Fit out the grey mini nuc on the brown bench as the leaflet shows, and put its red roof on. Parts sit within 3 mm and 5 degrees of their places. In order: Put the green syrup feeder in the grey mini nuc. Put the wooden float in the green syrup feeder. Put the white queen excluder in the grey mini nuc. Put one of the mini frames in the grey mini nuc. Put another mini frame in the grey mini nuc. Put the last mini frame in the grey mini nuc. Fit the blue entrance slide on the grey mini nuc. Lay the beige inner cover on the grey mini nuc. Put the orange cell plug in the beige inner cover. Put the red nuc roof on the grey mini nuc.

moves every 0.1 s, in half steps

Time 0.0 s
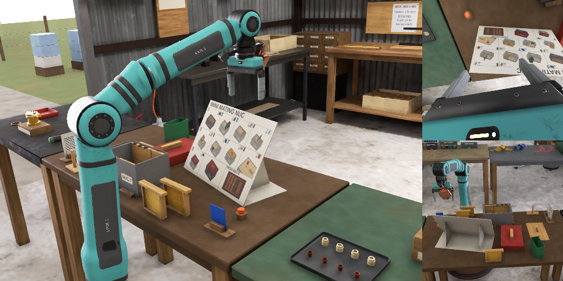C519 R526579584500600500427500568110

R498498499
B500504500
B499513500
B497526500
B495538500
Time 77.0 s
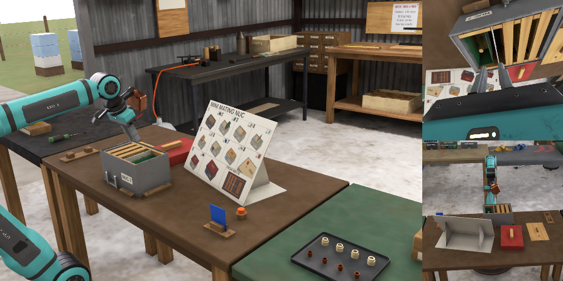C519 R426618607528592527430500572025

R558510420
R562510419495500503500
R563512417
R567512412495500503500
R569514407
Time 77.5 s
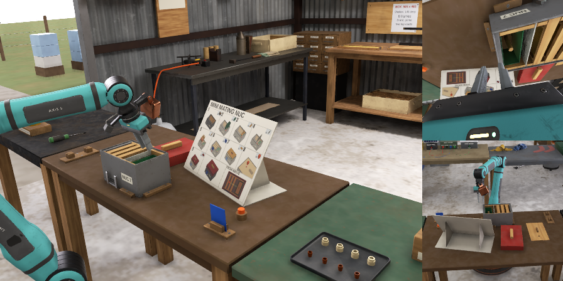C519 R441621587525593525430500572025

R572514402495502503500
R575516398495502503500
R577516395494500504500
R579518393
R580520391495500503500
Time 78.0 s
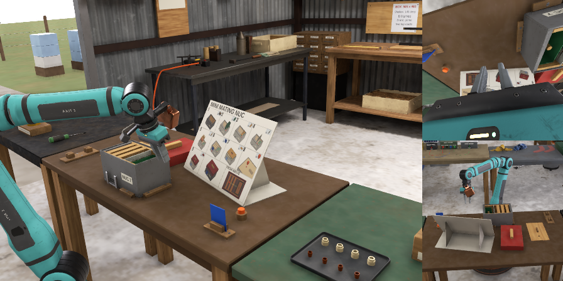C519 R458624564523595523430499572025

R580520391495502503500
R580520391494502504500
R579522393494500504500
R579522393495500503500
R577524393495500503500
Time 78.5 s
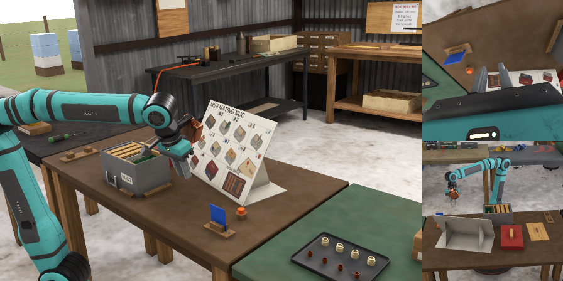C519 R476629540520596520430499572025

R577524395495500503500
R574526402495500503500
R565528416
R550530438497500501500
R531528462497500501500
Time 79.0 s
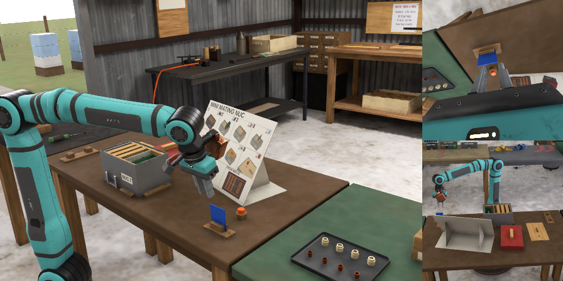C519 R492635519518597518430499572025

R516520484
R506512496
R500508500
hold
R497500501
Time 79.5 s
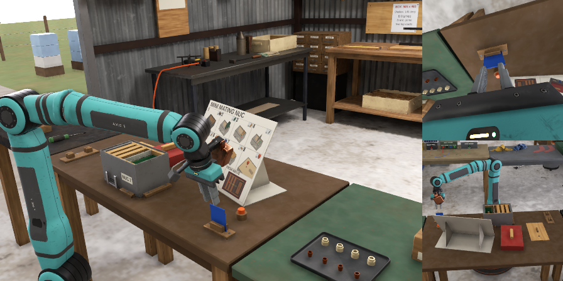C519 R495639517518597517430500572025

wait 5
R496496501
hold
hold
hold
R497506501500500500540
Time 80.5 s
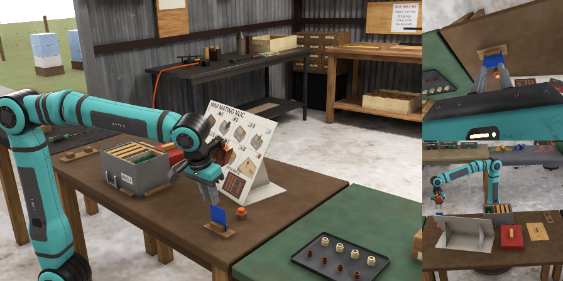C519 R494638518518597517430500572025

R499512502500500500540
R501518504500500500540
R501520504500500500528
R503522505
R503526505
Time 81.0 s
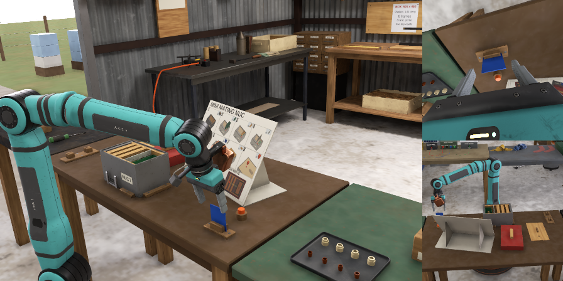C519 R495643519518597517430500572080

R504532506
R504536506
R503530505
R501520504
R499510502
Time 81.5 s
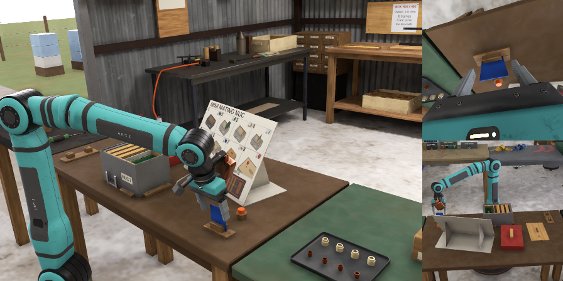C519 R496650520518597517430500572080

hold
hold
hold
R497496501500502500476
hold
hold
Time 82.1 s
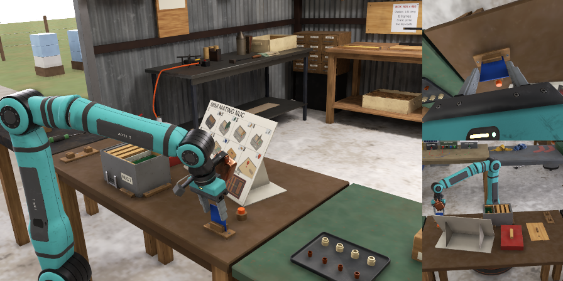C519 R497651520518597517431500572059

R496498499
hold
hold
R498480499
R496458499
R496424499
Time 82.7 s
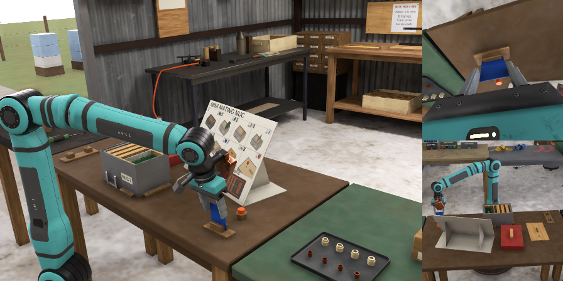C519 R497649520518597517431500572059

R491400501
R480384510
R465382524
R445394541
R429410555
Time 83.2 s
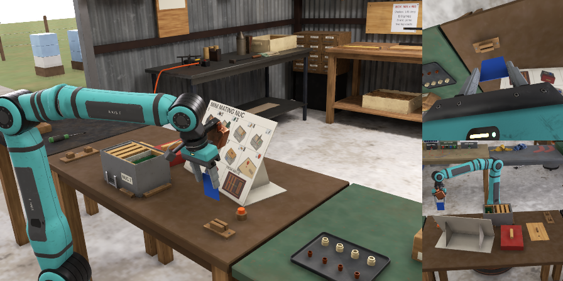C519 R493626522518597517431500572059

R415430567
R409444573499498502500
R403460578
R401468577499500502500
R399476578
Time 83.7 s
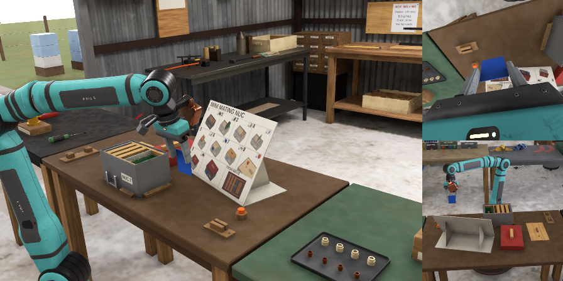C519 R471612540517597516431500572059

R400480581
R400488581
R400492581
R400496581499500502500
R400496581
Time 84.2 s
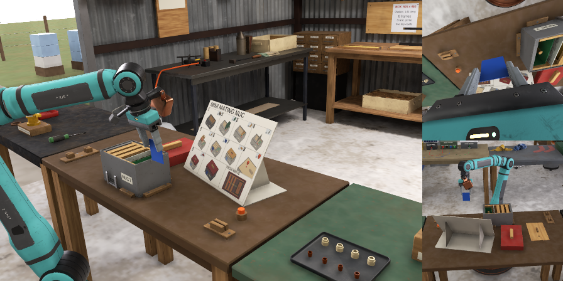C519 R448609559517597515431501572059

R403500578
R408502575
R416506571
R421506567501498503500
R427508562
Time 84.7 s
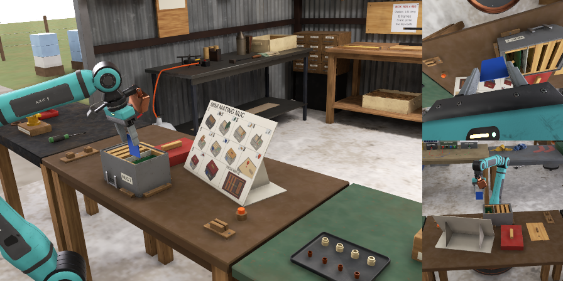C519 R427610576517598514431501572059

R432510560
R437512557
R441514557
R442518555
R444520555501500503500
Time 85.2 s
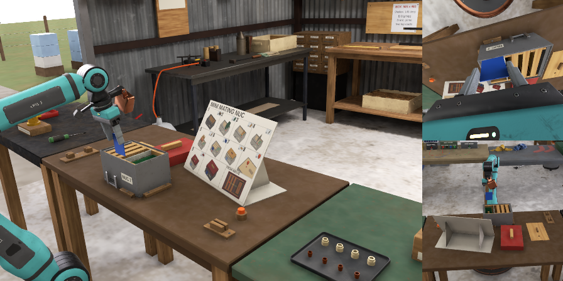C519 R413613588516598514431501572059

R443524557
R445532560
R445542560
R448552561
R455566559
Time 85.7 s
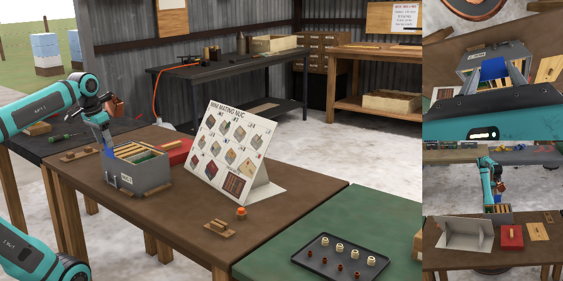C519 R400620601516598514431501572059

R467576555
R482572541
R494558525
R500536513
R501520504
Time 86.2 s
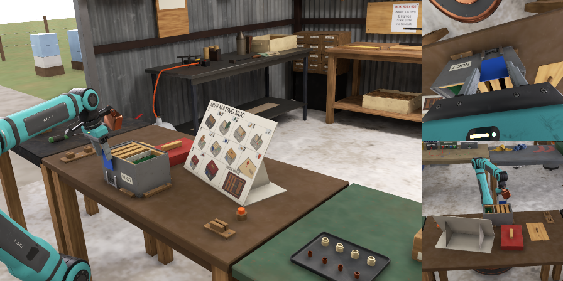C519 R395636610515598515431500572059

R501510503
hold
hold
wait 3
R500500500
R502500501
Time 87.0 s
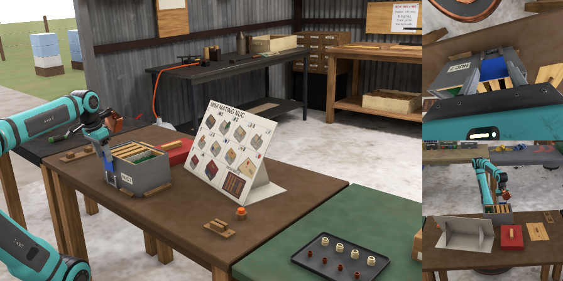C519 R395637610515598515431500572059

hold
hold
hold
R502504501499500502500
R503508503
R504512506
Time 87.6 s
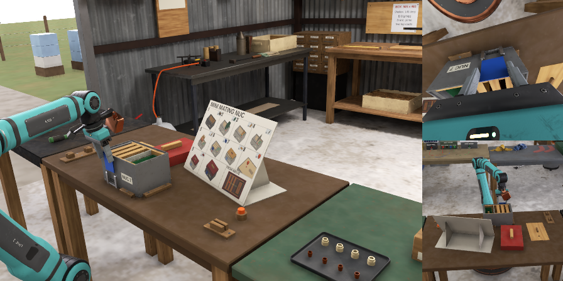C519 R396638611514598515431499572059

R503512505499500502500
R503514503
R502514501
R500518500
R500522500
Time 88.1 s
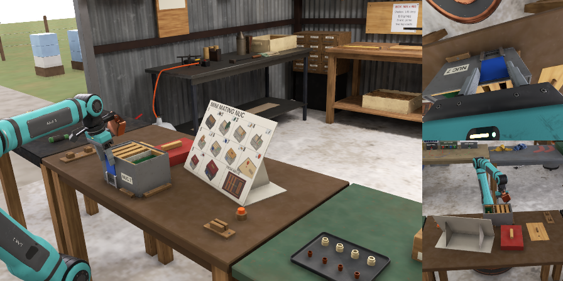C519 R397641611513598514431499572059

R498530499
R498534499
R498536499
R500536500
R499528502
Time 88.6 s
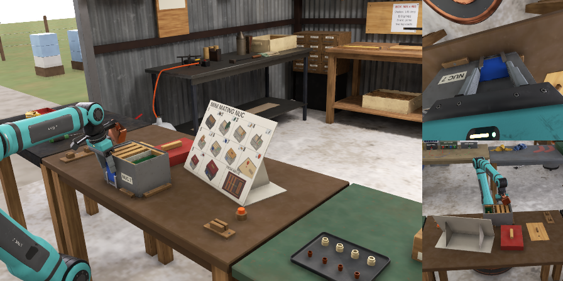C519 R397649611513598514431499572059

R500520500
hold
R500502500
hold
hold
R499500502500500500521
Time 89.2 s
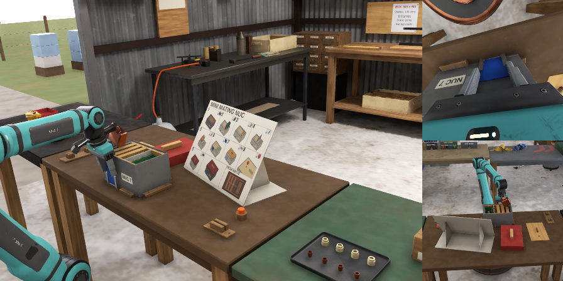C519 R397652611514598514431499572059

hold
hold
hold
hold
hold
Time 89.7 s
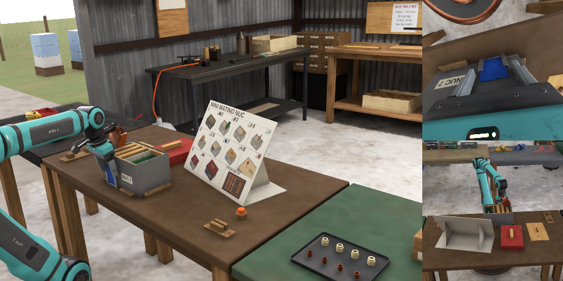C519 R397652611514598514431499572080

R496480494
R489460488
R479428480
R473408479
R471396499501500498500
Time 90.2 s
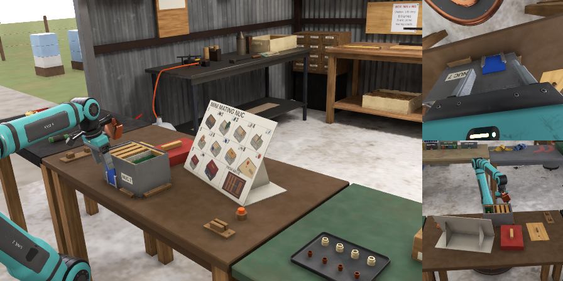C519 R394644609514598514431499572080

R474400529
R480422573503500497500
R488448606506500496500
R494472627506500494500
R498486634506500494500
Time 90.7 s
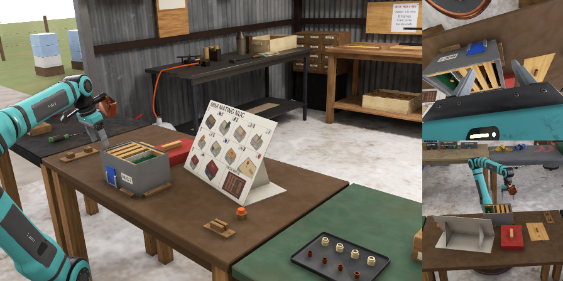C519 R390625624517597517431499572080

R500494635506500494500
R500498635506500494500
R501502633507500492500
R501506631509500492500
R504512630508500494500
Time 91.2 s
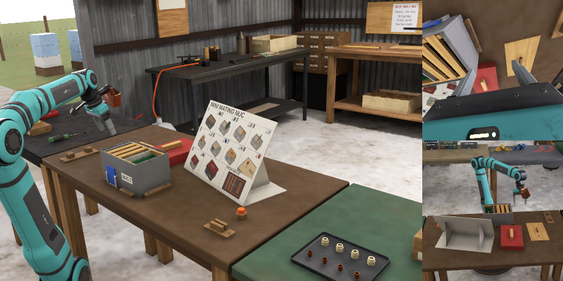C519 R390624652522595521431500572080

R504518628508500494500
R507528626506500494500
R506538622506500494500
R509552614506498494500
R510568604506498494500
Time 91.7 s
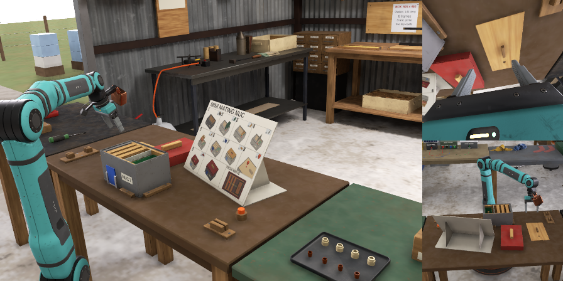C519 R391631682527593525431500572080

R514580585506500496500
R515586564
R513576538503500499500
R511560518
R506538506
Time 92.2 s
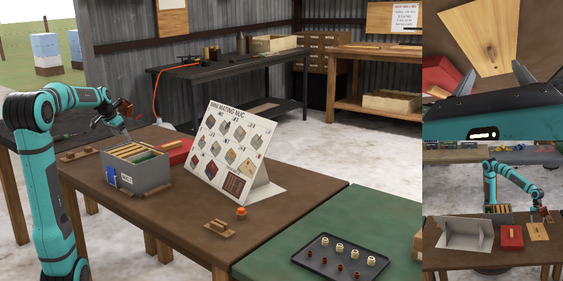C519 R394649699529592527431500572080

R504522501
hold
R501502498
hold
hold
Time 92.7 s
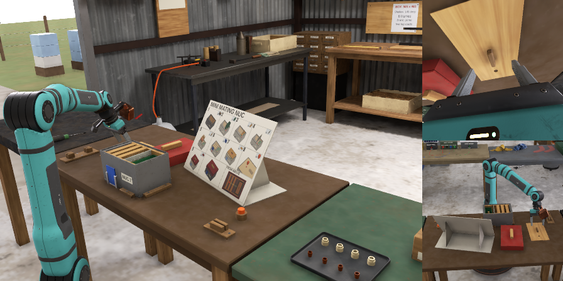C519 R395654700529591528431500572080

hold
hold
hold
R499496496
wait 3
R504508499500500500460
R508520502500500500460
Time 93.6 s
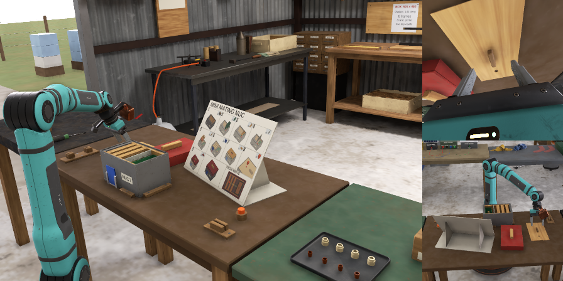C519 R395654699529591528431500572066

R510532508500500500460
R511536510502500501481
R512534508
R511528506
R508518502501500498500
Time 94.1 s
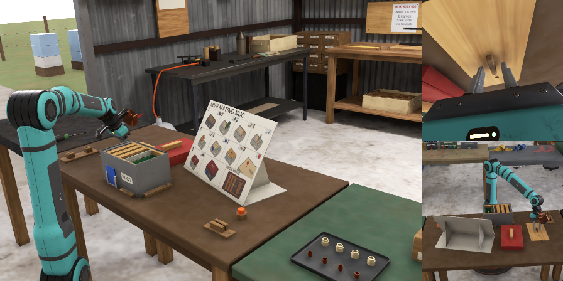C519 R398662702529591528431499572036

R506510502
R502504501
hold
hold
hold
R501498496500500500471
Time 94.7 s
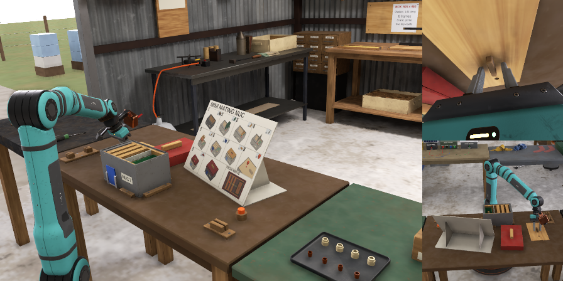C519 R398663702530591528431500572036

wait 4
R499496497500500500496
hold
hold
R501478498
R501456498
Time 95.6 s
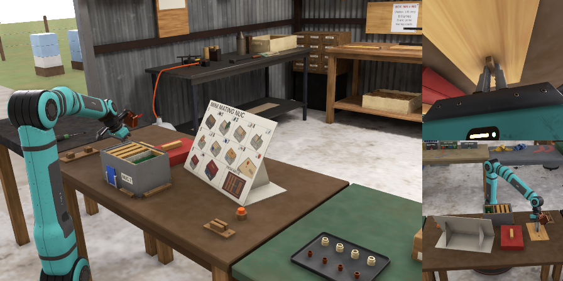C519 R398663702530591528431500572011

R502420494502498501500
R502396488502494501500
R506378475500488500500
R510376463500482500500
R514384446500472500500
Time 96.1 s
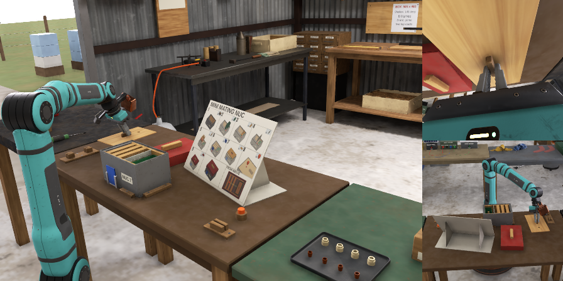C519 R399641699527591530426500567011

R518396432500464500500
R522418421500458500500
R523436417500456500500
R522454415500456500500
R522464415500456500500
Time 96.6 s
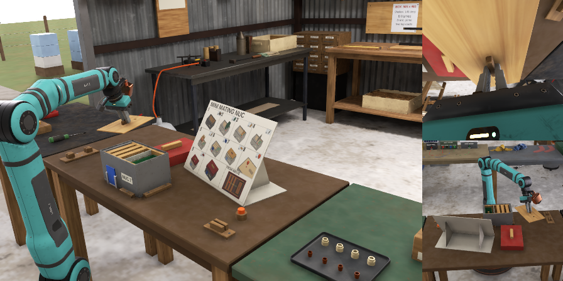C519 R404623682516591537408500540011

R519474416500456500500
R519482416500456500500
R520490414500456500500
R522492415500454500500
R522496415498454499500
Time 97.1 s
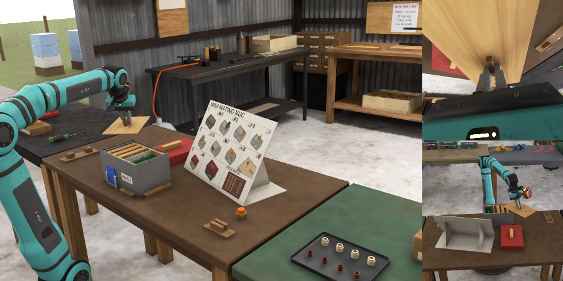C519 R409619662502591541400499505011

R522498415498454499500
R520500414498456499500
R520500412500456500500
R520502412500456500500
R520502412498456499500
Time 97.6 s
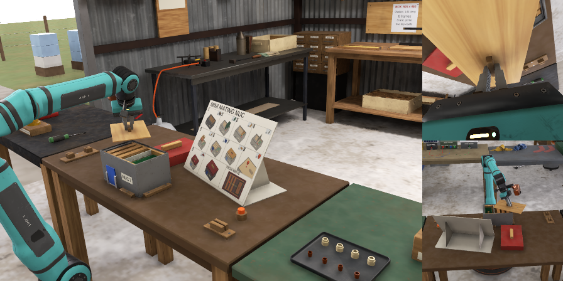C519 R414619643487591540405500470011

R520504412498454499500
R522506413498454499500
R521510416498456499500
R519512422498462499500
R515516435496468499500
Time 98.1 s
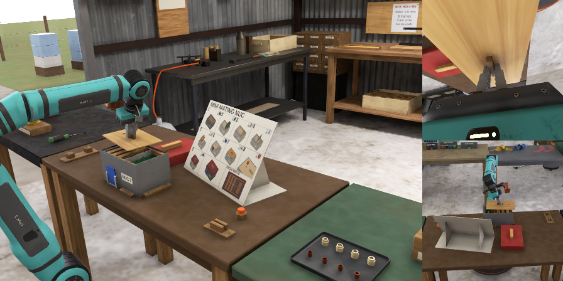C519 R419621624475591533421501439011

R510520451498476499500
R505520472
R502516488
R499510496
R501504498498500499500
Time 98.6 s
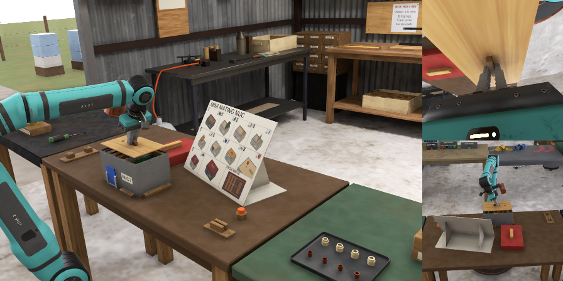C519 R420625617472591530428500431011

hold
hold
R498498499
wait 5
R498498499
hold
hold
hold
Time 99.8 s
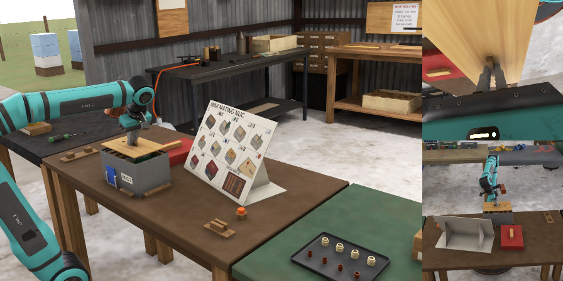C519 R420626618472591529428500431011

R498506499
R496514499
R496520499
R497520497
R499518497
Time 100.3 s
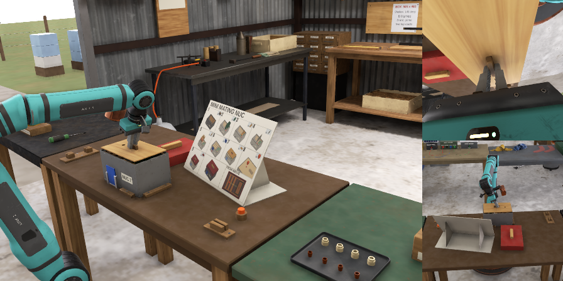C519 R420629618472591529428500431011

R499516497
R498512499
R498508499
R498504499
hold
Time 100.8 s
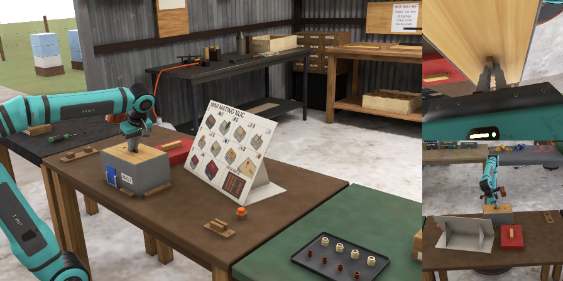C519 R420632618472591529428500431011

hold
hold
R499498497500500500525
hold
hold
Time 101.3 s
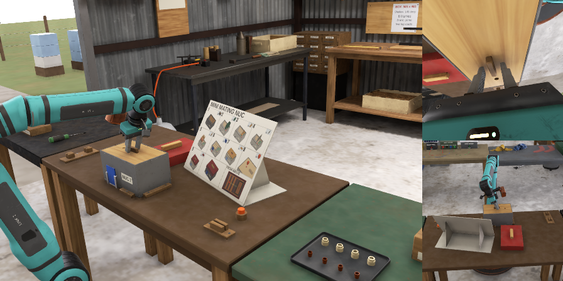C519 R420632618472591530428500431036

hold
hold
hold
R499482497
R501462498
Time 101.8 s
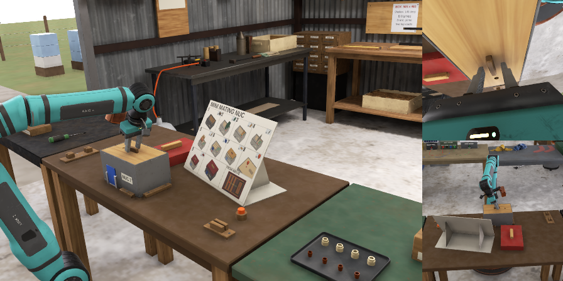C519 R420631618472591529428500431036

R506434494500504500500
R516420484500510500500
R535436465500522500500
R555466449500532500500
R567492436500540500500
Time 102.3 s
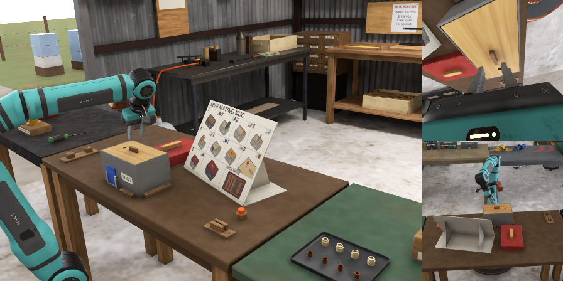C519 R427618611476591534418500442036

R572504433500544500500
R573510431500544500500
R572512433499544497500
R573514431499544497500
R573516431499544497500
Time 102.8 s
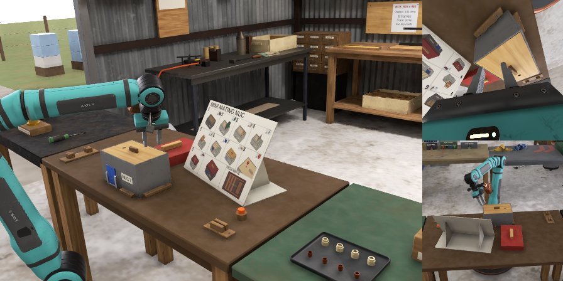C519 R442620598488591540404500470036

R573518431498544499500
R573520431498544499500
R573520431498544499500
R574520429498544499500
R574520429498544499500
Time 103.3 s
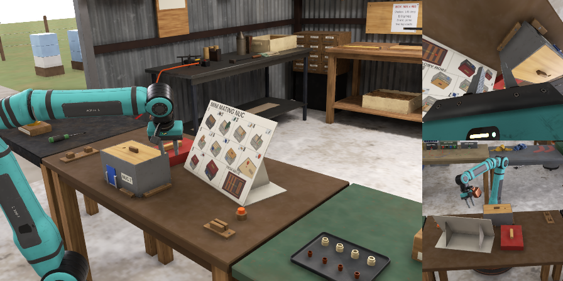C519 R461625581503591541400499508036

R574520429498544499500
R574520429501544498500
R574522429501544498500
R574524429499544497500
R574524429498544499500
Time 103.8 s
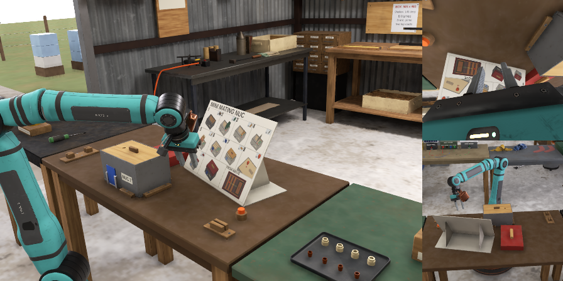C519 R477629566515591538408499538036

R576524430498544499500
R576526430498544499500
R576528430498544499500
R576530430498544499500
R577534431499544497500
